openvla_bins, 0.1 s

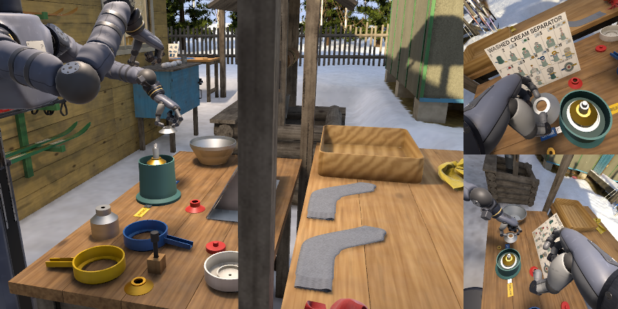R -270 -272 1277, -20 84 50, 74 -20 64, 28, tips 16 17 106, 16 77 107, 6 43 74, -10 40 66, -22 39 59. L -244 -100 1571, -6 100 0, -98 -5 20, 18, tips 16 -23 107, 18 -68 108, 6 -45 63, -10 -43 56, -22 -42 51. Base. Camera 614, -1 -96 -29

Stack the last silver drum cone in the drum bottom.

129 144 119 128 131 129 74 128 128 128 128 128 128 128 128 128 128 128 128 128 128 128 122 132 115 128 141 132 7 128 128 128 128 128 128 128 128 128 128 128 128 128 128 128 128 128 128
